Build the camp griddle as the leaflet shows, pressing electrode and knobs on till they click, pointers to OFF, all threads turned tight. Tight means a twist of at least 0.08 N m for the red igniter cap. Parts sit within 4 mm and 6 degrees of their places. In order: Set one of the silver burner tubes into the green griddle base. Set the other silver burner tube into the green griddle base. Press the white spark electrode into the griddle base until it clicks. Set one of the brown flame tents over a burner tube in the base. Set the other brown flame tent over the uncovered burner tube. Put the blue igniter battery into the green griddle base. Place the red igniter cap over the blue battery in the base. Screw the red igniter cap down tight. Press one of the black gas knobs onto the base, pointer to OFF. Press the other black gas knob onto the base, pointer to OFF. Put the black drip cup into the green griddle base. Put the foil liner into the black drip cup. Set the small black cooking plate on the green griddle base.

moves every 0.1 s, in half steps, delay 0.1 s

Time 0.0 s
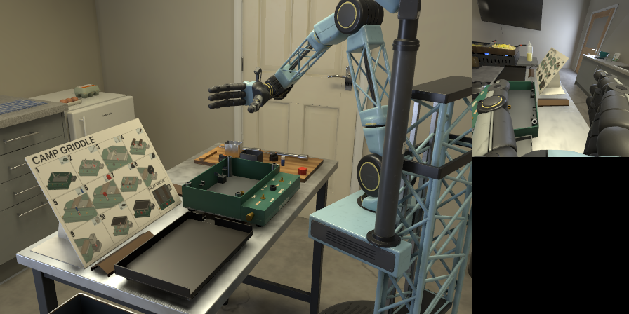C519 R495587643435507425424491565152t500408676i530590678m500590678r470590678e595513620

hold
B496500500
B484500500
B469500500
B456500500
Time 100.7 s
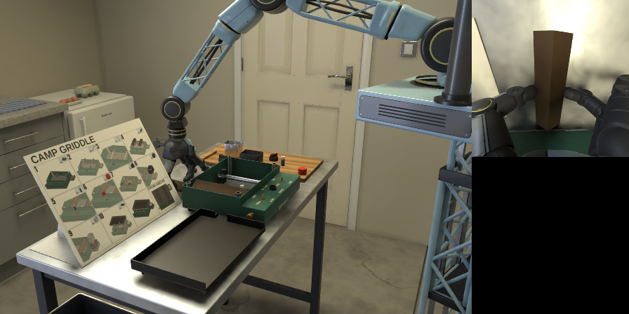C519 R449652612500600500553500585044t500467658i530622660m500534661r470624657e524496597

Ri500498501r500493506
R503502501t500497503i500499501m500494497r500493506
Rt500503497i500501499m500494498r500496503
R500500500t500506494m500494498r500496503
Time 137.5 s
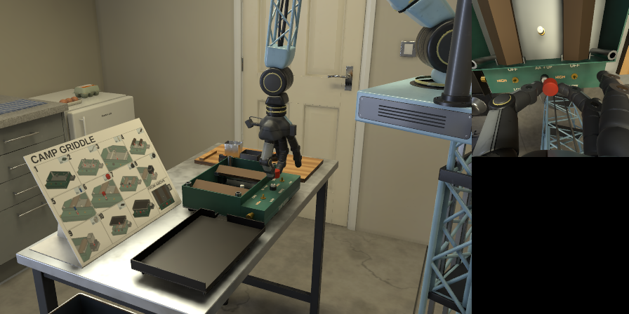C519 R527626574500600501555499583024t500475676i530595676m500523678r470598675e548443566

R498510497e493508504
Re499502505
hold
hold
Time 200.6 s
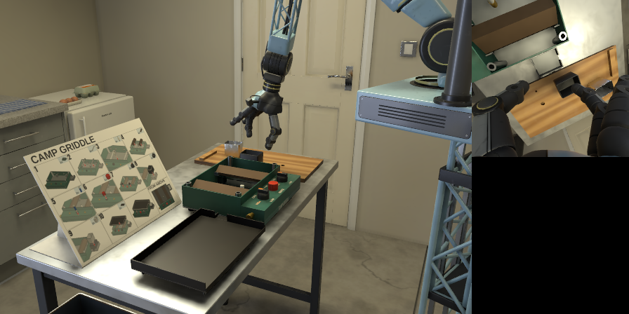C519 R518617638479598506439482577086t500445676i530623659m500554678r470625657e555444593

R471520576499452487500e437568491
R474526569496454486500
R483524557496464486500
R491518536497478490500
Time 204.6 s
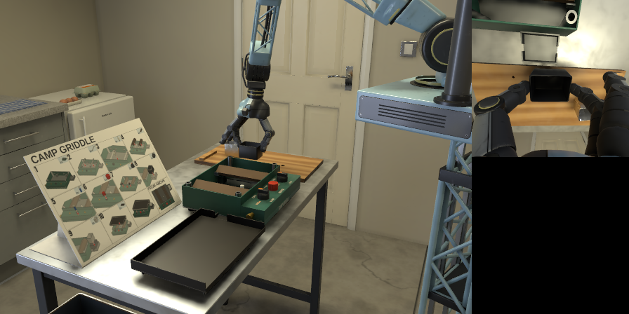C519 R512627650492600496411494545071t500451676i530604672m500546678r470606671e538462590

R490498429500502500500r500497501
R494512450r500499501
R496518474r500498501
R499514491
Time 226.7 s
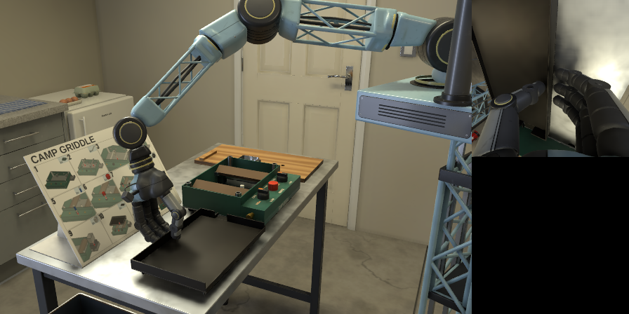C519 R453645513532593483418536544016t500478675i530517677m500517677r470517677e514512568

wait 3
Rt500501501i500499501m500499501r500499501
Rt500503501i500496501m500497501r500497501
Rt500504501
Rt500505500i500495500m500495500r500495500
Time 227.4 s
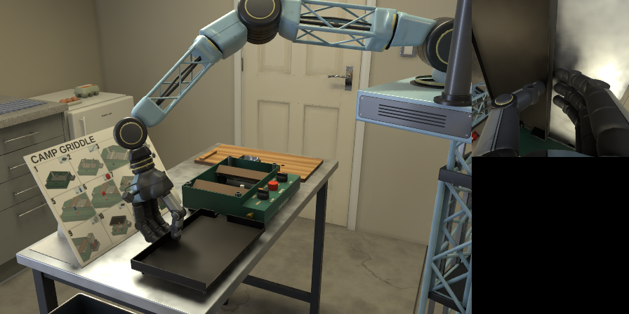C519 R453645514532593483418536544015t500478676i530516678m500516678r470516678e514512568

Rt500505500i500494500m500495500r500495500
Rt500506500i500494500m500495500r500495500
Rt500505500i500494500m500495500r500495500
Rt500502500i500500499m500499500r500499500
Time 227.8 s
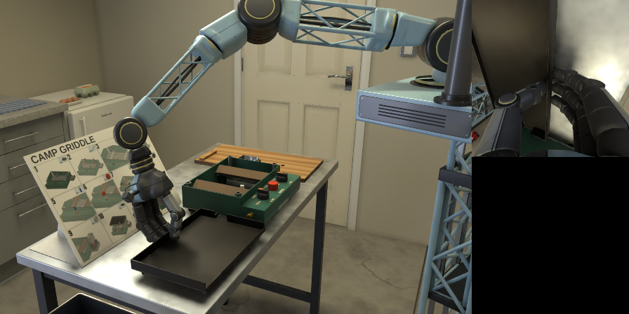C519 R453645514532593483418536544005t500484676i530511679m500512678r470512678e514512568

Rt500512494i500492496m500493497r500493497
Rt500524487i500485493m500487494r500487494
Rt500533479i500480490m500481490r500481490
R502498499t500532481r500482491
R502494499501500502500i500480491r500482491
R503488498502500503500
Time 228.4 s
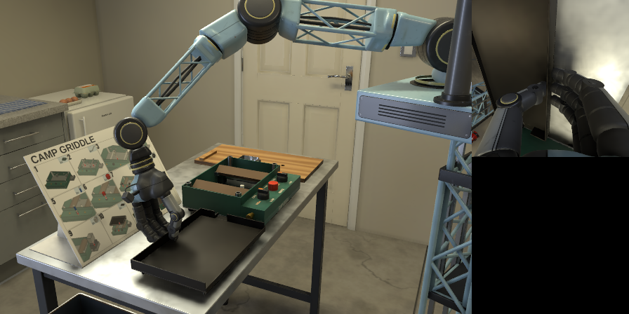C519 R453645514532593483418536544000t500487675i530509678m500509678r470509678e514512568

R509476495505498509500
R514458492508498516500
R520444490511500522500
R524432490512500523500
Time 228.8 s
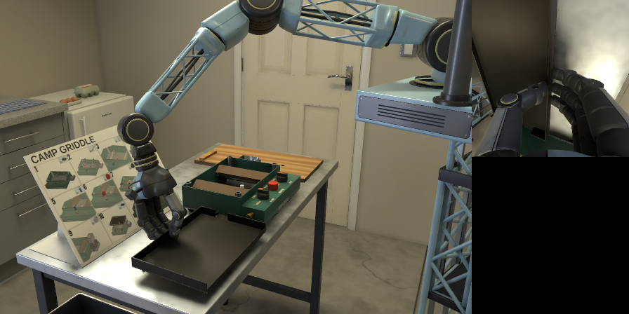C519 R454642513525596487415528545000t500487675i530509678m500509678r470509678e516503567

R527432486513500525500
R528434485513498525500e540394458
R532438483513498525500e544402448
R536442483514500524500
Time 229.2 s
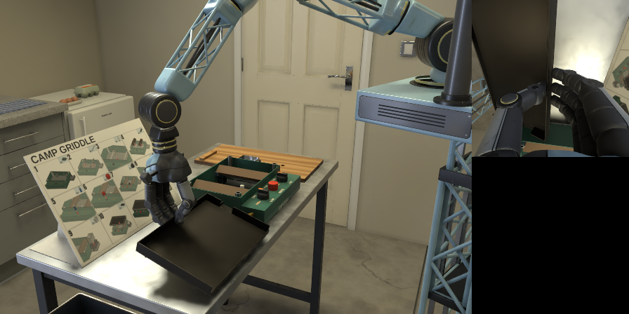C519 R459630510506600496412507546000t500487675i530509678m500509677r470509677e523479559

R540444481513500522500
R542448480511500522500
R543452479511500522500e560432417
R545454478512500521500e557442424
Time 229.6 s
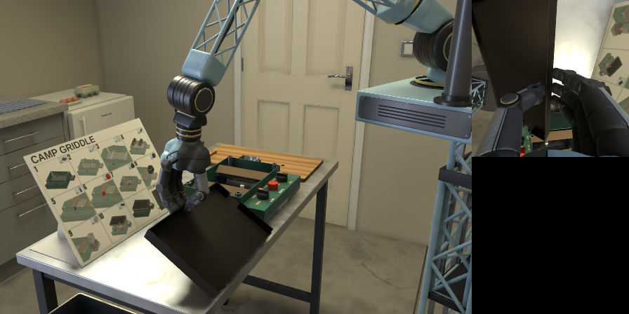C519 R466620507487599506413485546000t500486676i530509678m500509677r470509677e534460542

R546456475512500521500e554452435
R543462479510500517500e552462439
R536462483508500514500e551468441
R525456487505500509500e545468462
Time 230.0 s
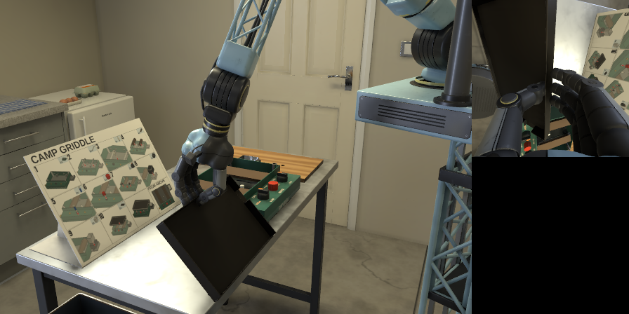C519 R474612502471595515416467544000t500486676i530509678m500509677r470509677e547449525

R515446494504500502500t500534479i500482491m500484493r500484492e535468496
R506434499e523466531
R504422500e519462551
R504416500e520462558
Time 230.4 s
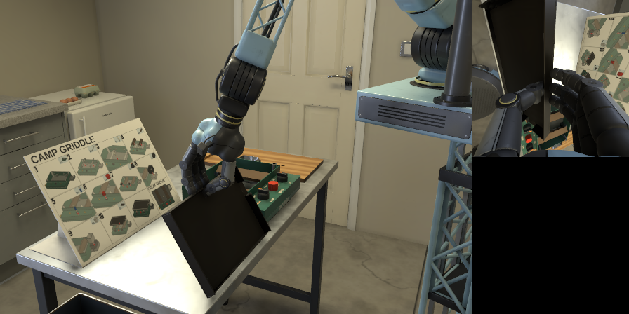C519 R478604501465592519419461543002t500482677i530508678m500507677r470508677e556442518

R506420506e520464560
R507426519e520466560
R510434540e523468558
R517448564e524470560
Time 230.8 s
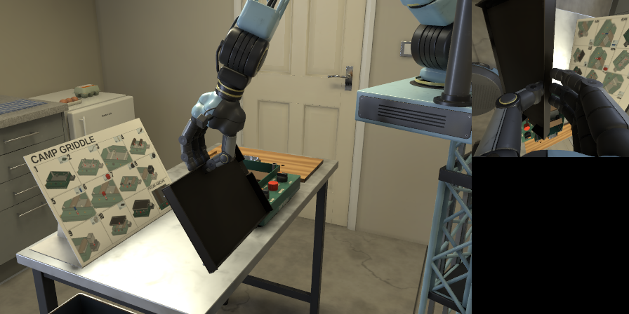C519 R478589502465592519419460543001t500483677i530507677m500507677r470507676e563433527

R522460580e524472563
R523468589
R524472591
R524476591
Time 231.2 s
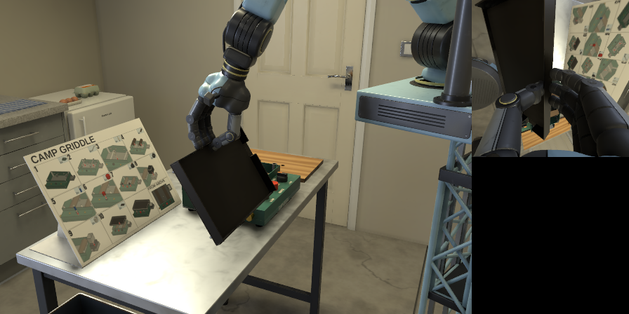C519 R482581518465592518419461543002t500482677i530507677m500507677r470507676e570426536

R524478591
R522482592498500492500
R523482593
R524482591498500492500
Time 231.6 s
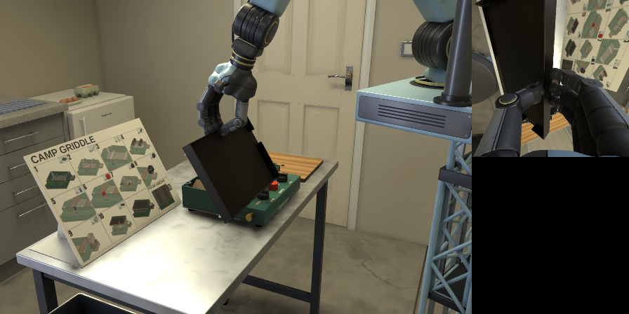C519 R486579537466592518418461542002t500482677i530507677m500507677r470507676e576421545

R526484590
R524486591
R522488592
R525490592e516496546
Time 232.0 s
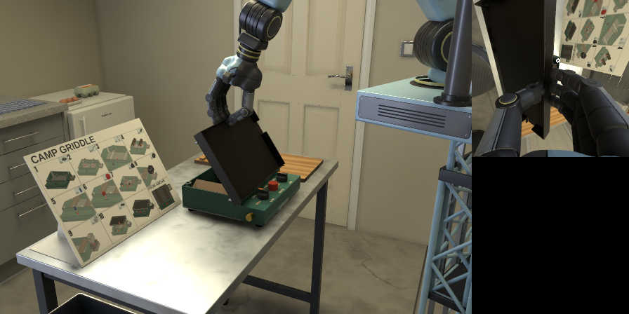C519 R491577557466593517418462542001t500482677i530507677m500507677r470507676e580418555

R524492591e514498547
R525496588e510502555
R522504580e501506553
R517514564497500495500e490510541
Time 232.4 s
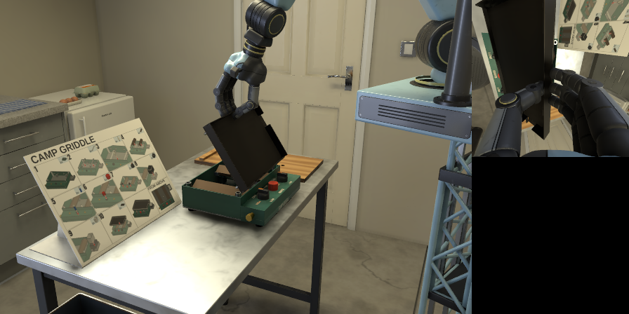C519 R495577576467593517418462542002t500482677i530507677m500507677r470507676e584417562

R515518540e484514528
R510516517e484514519
R508508505499502494500e489512516
R506500499e496506521
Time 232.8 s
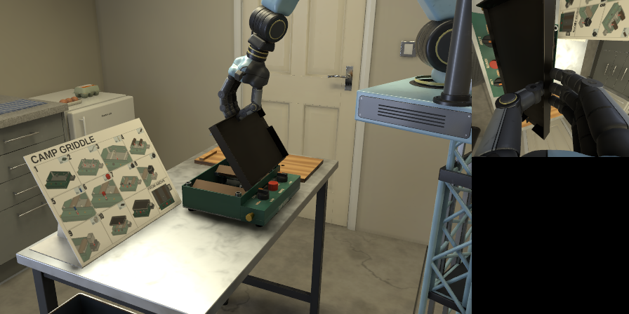C519 R498582587467593517417463542002t500482677i530507677m500507677r470507676e580419564

Re502504527
Re503502528
Re503502528
Re503502528
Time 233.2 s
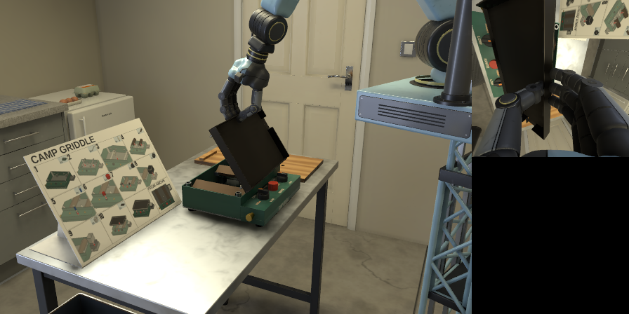C519 R498583587467593517418463543002t500482677i530507677m500507677r470507676e579419563

Re503502528
R507496496e503506524
Re504504523
R507496496e503504524
Re502502527
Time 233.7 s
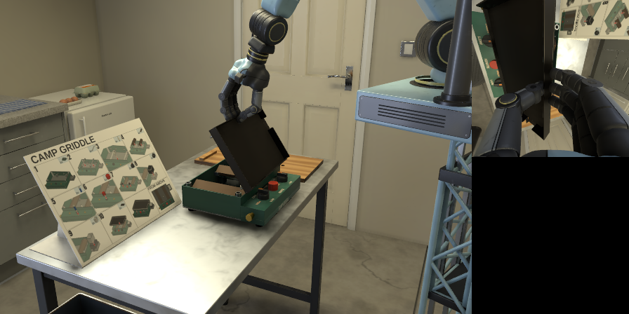C519 R498583587467593517418463543002t500482677i530507677m500507677r470507676e579419562

Re501502529
hold
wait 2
R502494499
R498494501499502494500
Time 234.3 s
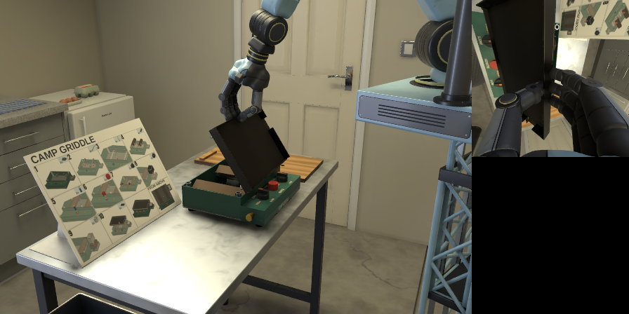C519 R498583587467593517418463543002t500482677i530507677m500507677r470507676e579419562

R498498501499504494500
R502502499
R505502497
R505502497
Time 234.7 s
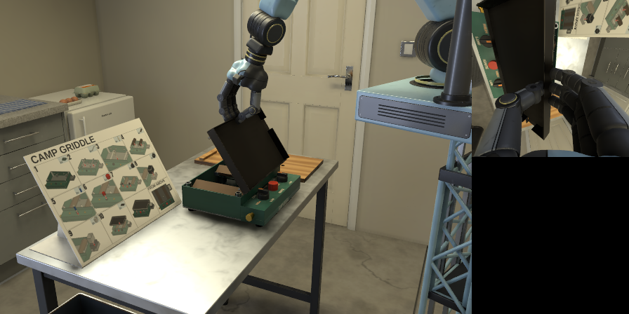C519 R497584587468593518418463544002t500482677i530507677m500507677r470507676e577420561

R505502497
R503502498
R505500497
R505500497
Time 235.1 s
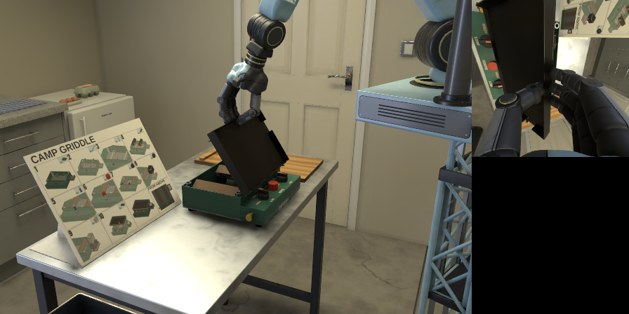C519 R497586587468593518418463544002t500482677i530507677m500507677r470507676e575421560

R504488500
hold
hold
R507494496
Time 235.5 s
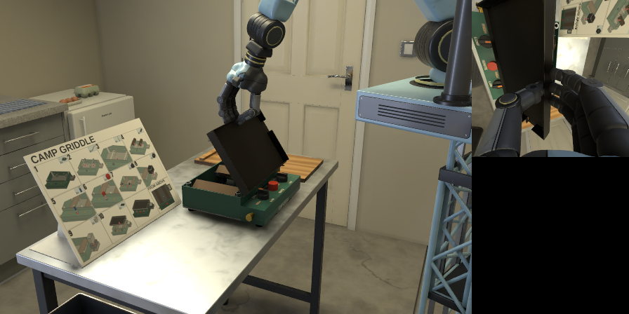C519 R497585587468593518418463544002t500482677i530507677m500507677r470507676e576421561

hold
hold
R501496502
R495500503496500493500
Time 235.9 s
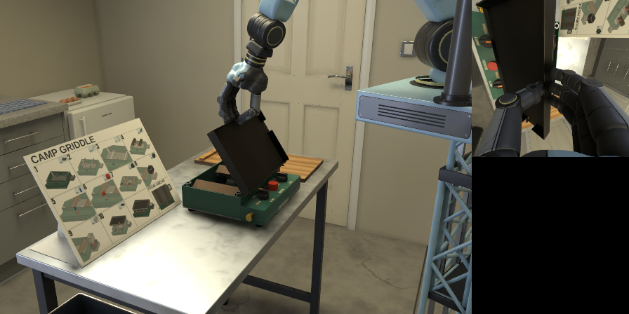C519 R497585587468593518418463544002t500482677i530507677m500507677r470507676e576421560

R489504504495500491500
R485506509496500489500
R481510511495500487500
R473514514492500486500
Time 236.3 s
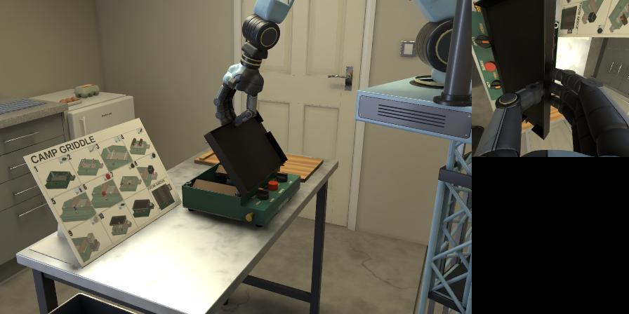C519 R494588589470594517417466544001t500482677i530507677m500507677r470507676e573423566

R470518516492500486500
R468520517492500484500e465538563
R469524514492500484500e463542562
R470528516492500486500e465544565
